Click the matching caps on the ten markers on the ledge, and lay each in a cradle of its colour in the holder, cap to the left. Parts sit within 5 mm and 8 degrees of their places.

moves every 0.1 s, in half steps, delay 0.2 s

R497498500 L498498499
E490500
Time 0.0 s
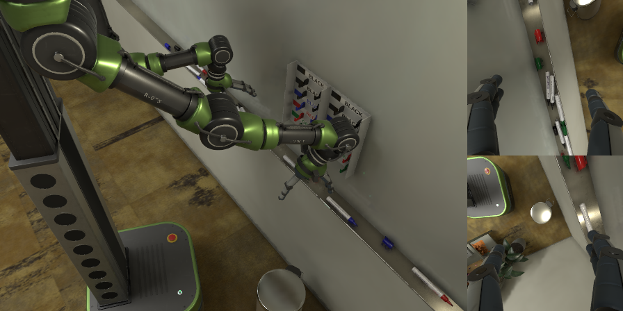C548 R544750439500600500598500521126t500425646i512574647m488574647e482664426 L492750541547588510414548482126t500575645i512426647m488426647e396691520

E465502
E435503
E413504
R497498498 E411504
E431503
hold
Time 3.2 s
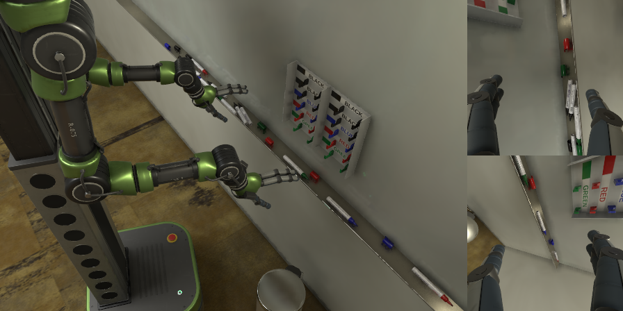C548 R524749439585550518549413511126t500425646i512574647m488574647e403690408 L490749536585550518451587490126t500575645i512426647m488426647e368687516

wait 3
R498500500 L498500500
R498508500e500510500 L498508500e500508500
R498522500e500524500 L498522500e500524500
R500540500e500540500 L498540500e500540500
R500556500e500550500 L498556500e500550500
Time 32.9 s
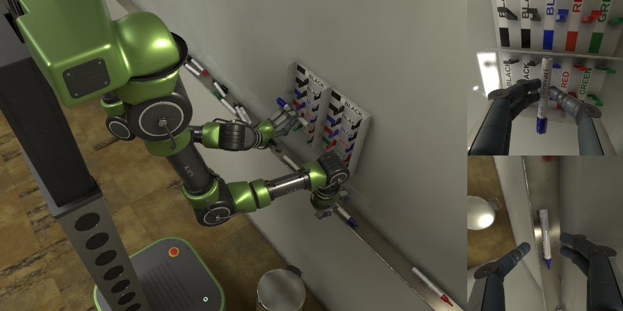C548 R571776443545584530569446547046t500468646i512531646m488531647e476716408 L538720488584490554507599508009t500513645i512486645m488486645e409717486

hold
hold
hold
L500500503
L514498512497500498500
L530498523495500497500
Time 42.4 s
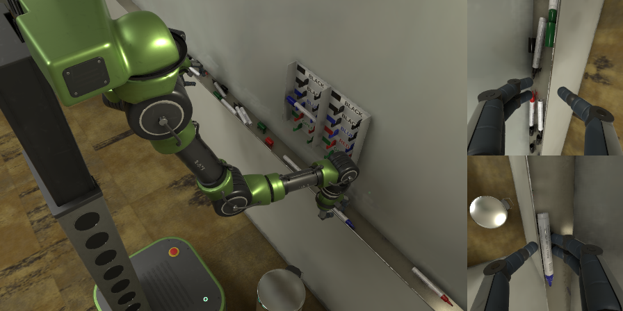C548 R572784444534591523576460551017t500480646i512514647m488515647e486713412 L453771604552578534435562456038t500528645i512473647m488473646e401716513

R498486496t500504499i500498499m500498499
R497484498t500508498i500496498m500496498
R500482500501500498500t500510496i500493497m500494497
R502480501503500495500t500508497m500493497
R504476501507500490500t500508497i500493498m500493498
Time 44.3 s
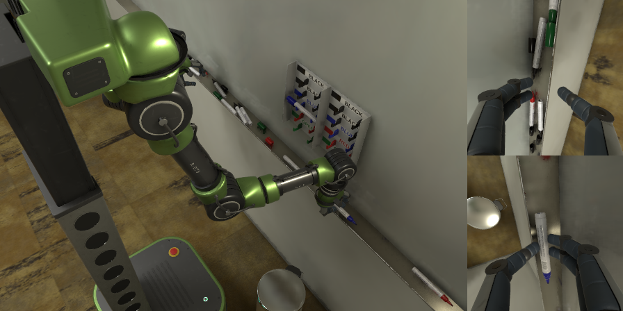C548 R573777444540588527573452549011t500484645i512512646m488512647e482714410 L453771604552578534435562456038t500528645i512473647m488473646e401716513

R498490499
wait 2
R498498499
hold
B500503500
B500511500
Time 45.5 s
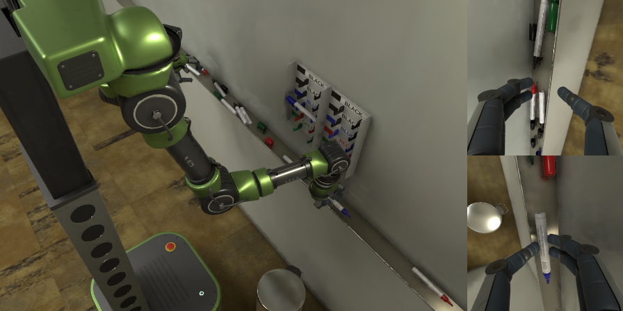C548 R566775454539588527573452548011t500484645i512512646m488512647e474715421 L446770614551578535435562457038t500528645i512473647m488473646e394716524

B500565499
B500566499
B500564499
B499561499
L499496497 B500555499
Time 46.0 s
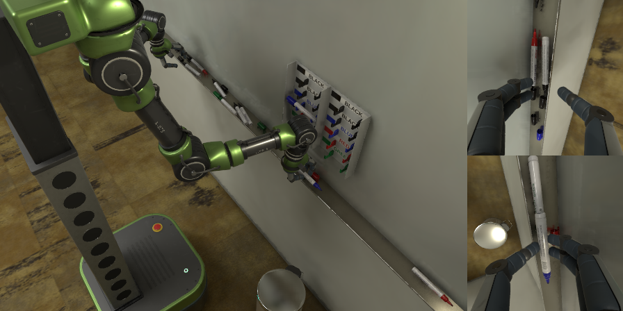C548 R546775482540588527573452548011t500484645i512512646m488512647e455715448 L427771642552578534435562457038t500528645i512473647m488473646e376716551

B500547499
B500537500
B500526500
B500514500
hold
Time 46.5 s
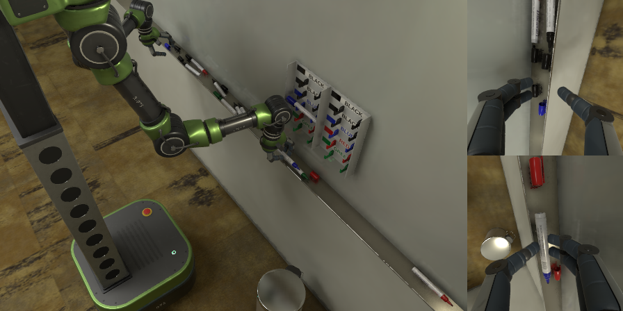C548 R533775501540588526573452548011t500484645i512512646m488512647e443715466 L415771661552578534435562457038t500528645i512473647m488473646e363716570

hold
hold
hold
hold
hold
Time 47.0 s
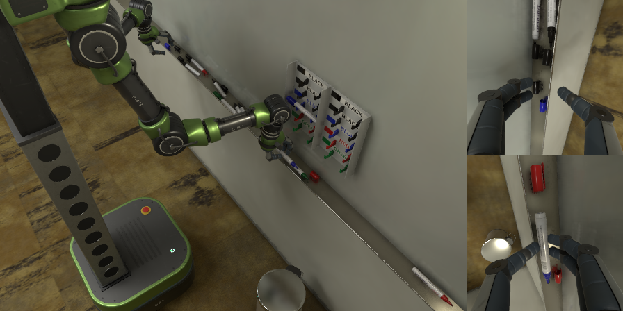C548 R534775500540588527573452548011t500484645i512512646m488512647e442715467 L415770661552578534434562457038t500528645i512473647m488473646e363716571

hold
Rt500506498i500493497m500493497
hold
hold
hold
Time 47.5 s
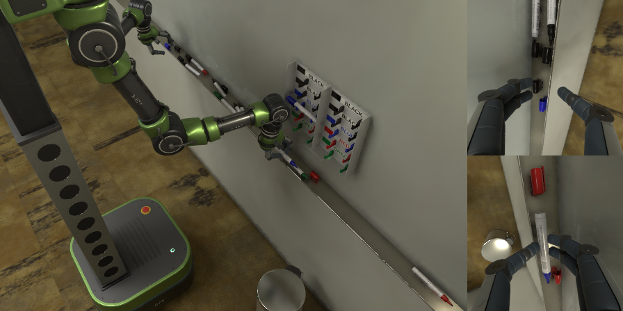C548 R533775501540588527573452548010t500484645i512511646m488511646e442715467 L415770662552578534435562457038t500528645i512473647m488473646e362716571

hold
R465488529505500493500 L489498516
R434478561508500488500 L480500532
R405472588511500484500 L474500548499500502500
R400472599511500484500 L474506552
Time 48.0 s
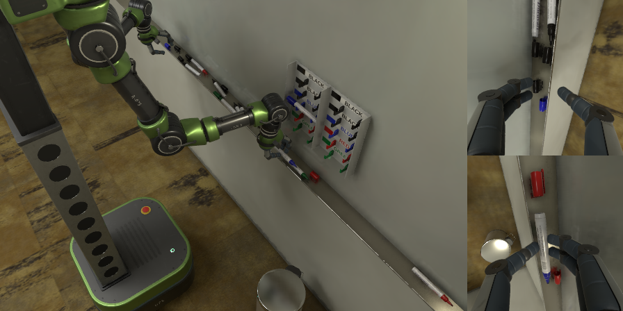C548 R527773507543586529572448547010t500483645i512511646m488511646e437716467 L413771665552578534434562457038t500528645i512473647m488473646e363716573

R403476606510498485500 L476508556497498505500
R409482610508498488500 L481512555495498507500
R416490612507498493500 L488512553495498507500
R422496614506498495500 L493514546495500507500
R428500611 L496512538497500508500
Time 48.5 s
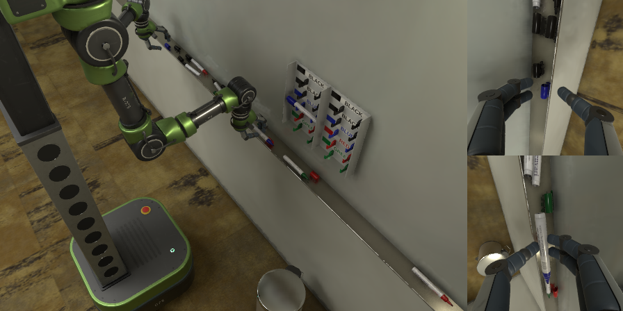C548 R509769530551579533566439544010t500483645i512511646m488511646e424718465 L409773676549581532433559455038t500528645i512473647m488473646e365712584

R435504605 L497510529497500508500
R447504595 L498506520
R458506575 L498504513498500503500
R474504548
R487502523
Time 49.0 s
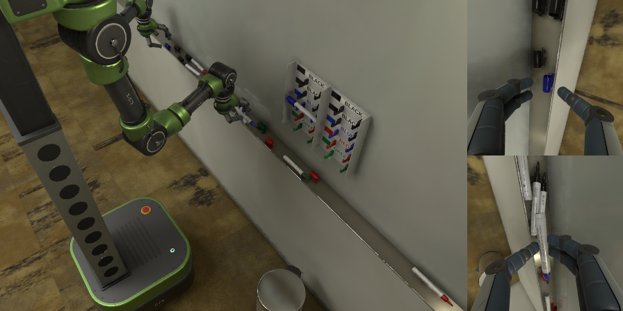C548 R498770549552578534565438544010t500483645i512511646m488511646e425717471 L409775682546584530431555454038t500528645i512473647m488473646e368708592

hold
hold
L499498497
hold
hold
hold
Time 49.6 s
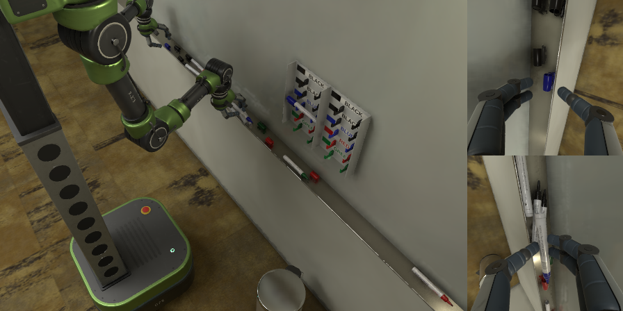C548 R496770553551579535565438544010t500483645i512511646m488511646e426717472 L409776682545584530430554453038t500528645i512473647m488473646e368707593

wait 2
L504504498494498508500
L507512500489498516500
L511516505484500523500
L511520505484500523500
L509522504489500516500
L507524500
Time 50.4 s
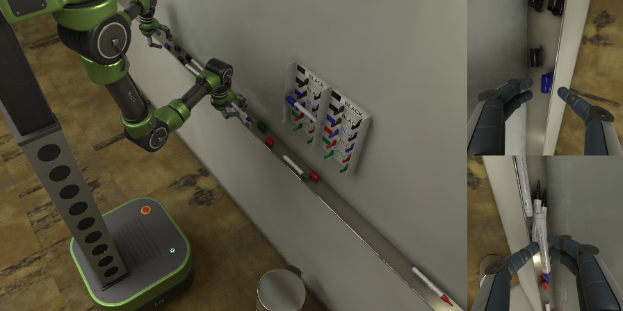C548 R496770553551579535565438544010t500483645i512511646m488511646e426717472 L410778683536590524425543450038t500528645i512473647m488473646e372702600

L506526499
L503524499t500496500i500505500m500504500
Lt500495500i500506500m500505500
L501504498
Lt500495500i500506500m500505500
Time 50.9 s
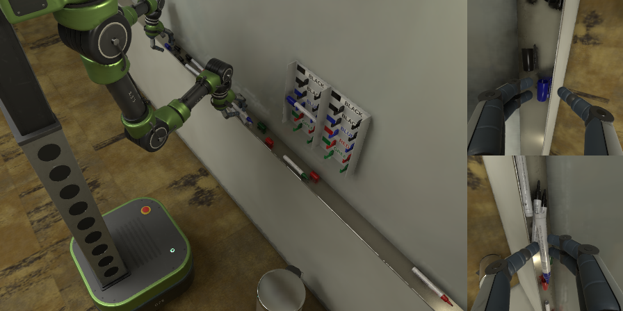C548 R496770552551578535565438544010t500483645i512511646m488511646e426717472 L411784684533592522424539448035t500527645i512475647m488475646e375698605

Lt500495500i500506500m500505500
L501496498t500495500i500506500
L501494498t500495500i500506499m500505500
Lt500499500i500502499m500501500
L499496497t500496498i500504498m500502499
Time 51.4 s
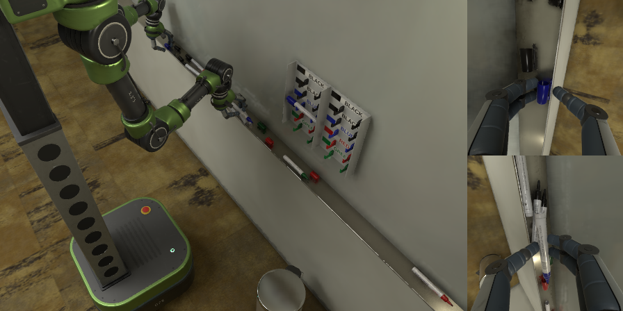C548 R496770553551579535565438544010t500483645i512511646m488511646e426717472 L411784684532592522424539448022t500521646i512482647m488481647e376698605

Lt500492497i500506498m500504499
L498498496t500490496i500507498m500505498
L498494496
L498490496t500491497i500507498m500505498
L498486496
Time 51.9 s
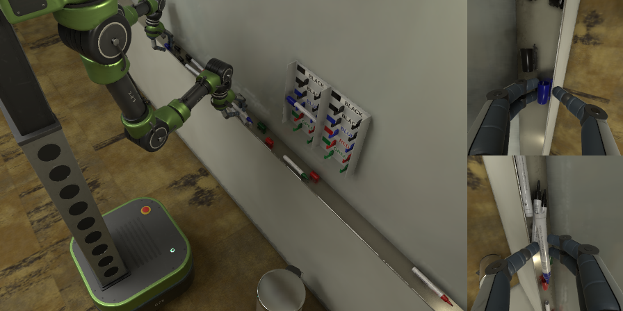C548 R496770553551579535565438544010t500483645i512511646m488511646e426717472 L411784684532592522424539448020t500520645i512483647m488482646e375698605

L498484496
L498484496i500507498
L499484497
L503482499503500499500
L504480501504500498500m500503500
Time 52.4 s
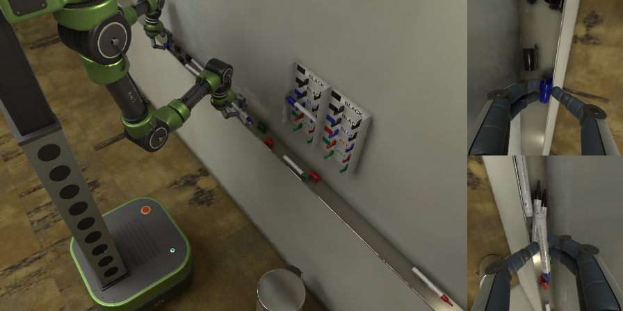C548 R496770552551578535565438544010t500483645i512511646m488511646e426717472 L411781684532592522424539448014t500517644i512486646m488485645e375699603

L504476501507500490500
L501472498509500487500
L499478497508500488500i500505499m500504499
Li500505498
L499494497502500497500
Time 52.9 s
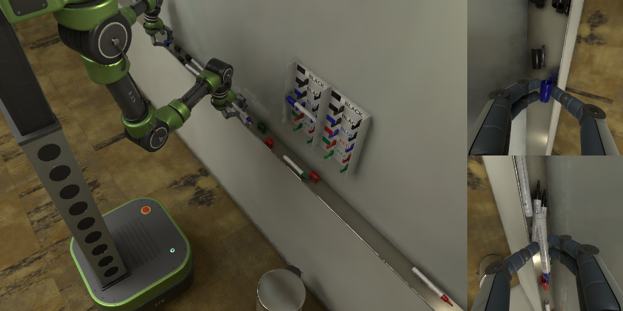C548 R496770553551579535565438544010t500483645i512511646m488511646e426717472 L412777684538589526426546450014t500516644i512486646m488485646e373703599

hold
hold
hold
R491492503497480483500 L518476464513518495500
R480488511497460466500 L537456428525536488500
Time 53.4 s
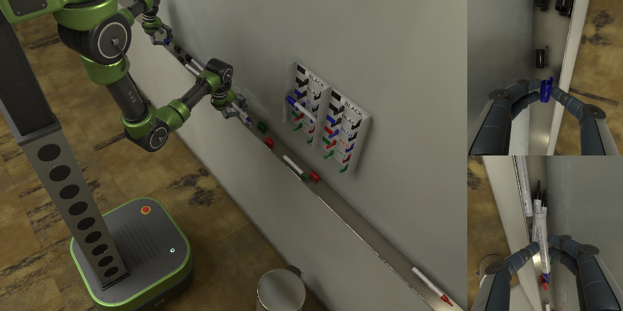C548 R496770553551579535565438544010t500483645i512511646m488511646e426717472 L412776684539588526427547450014t500516644i512486646m488485646e372703599

R473484518494446452500 L556442390539554483500
R472480520494442445500 L564438372548560480500
R474482521494442442500 L571442365552562478500
R475486522492442441500 L574446364555562477500
R477488526492444441500 L578448366556560478500
